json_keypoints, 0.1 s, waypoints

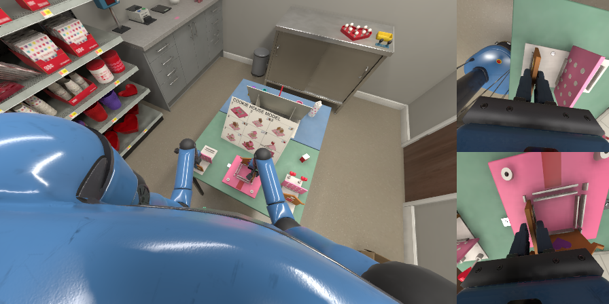R 451 -27 69, 0 0 -100, 17 99 0, 19. L 396 329 59, 0 0 -100, 99 -16 0, 12. Base. Camera 93 21 913, 46 15 -87, 31 -95 0
{"right": {"points": [451.5, -26.6, 189.2, 447.9, -45.7, 69.2, 454.5, -7.6, 69.1]}, "left": {"points": [396.0, 328.8, 178.9, 411.8, 326.2, 58.9, 379.7, 331.6, 59.0]}, "base": [0.0, 0.0, 0.000]}

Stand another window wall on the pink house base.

{"right": {"points": [451.0, -26.9, 188.7, 447.5, -46.1, 68.7, 453.8, -7.8, 68.7]}, "left": {"points": [395.3, 328.6, 178.7, 405.4, 327.1, 58.7, 385.6, 330.5, 58.7]}}
